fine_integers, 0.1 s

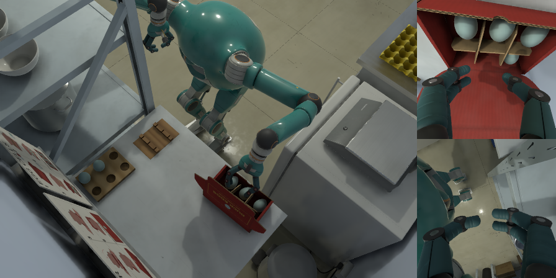R 283 -63 199, 8 0 -100, 97 -25 8, 18, tips 0 -18 130, 12 16 130, -12 17 130. L 438 588 122, 56 11 -82, -21 98 -1, 56, tips 0 37 146, 12 -36 147, -12 -36 147. Base. Camera 843 804 1376, -33 -31 -89, -74 67 4
28273,-6278,19896,24360,18955,968,1762,0,-1814,12954,1151,1646,13011,-1152,1669,13026,43778,58839,12193,-2665,25196,766,5629,0,3721,14586,1152,-3639,14691,-1152,-3596,14712,0,0,0

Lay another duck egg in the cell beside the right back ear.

28290,-6258,19907,24356,18956,973,1780,0,-1771,12954,1152,1668,13017,-1151,1691,13032,43501,52731,12394,3102,25171,1340,5685,0,3750,14589,1152,-3616,14700,-1151,-3635,14715,-8,9,0
